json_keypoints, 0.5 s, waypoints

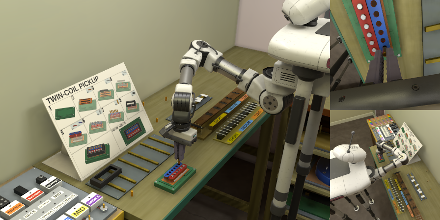R 460 343 74, 0 0 -100, 100 0 0, 7. Base. Camera -175 1440 910, 48 -75 -45, -83 -55 3
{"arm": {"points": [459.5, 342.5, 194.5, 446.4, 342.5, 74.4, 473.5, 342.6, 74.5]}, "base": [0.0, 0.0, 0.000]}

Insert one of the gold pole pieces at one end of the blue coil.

{"arm": {"points": [459.4, 342.9, 188.9, 449.8, 343.0, 68.8, 469.8, 343.0, 68.9]}}
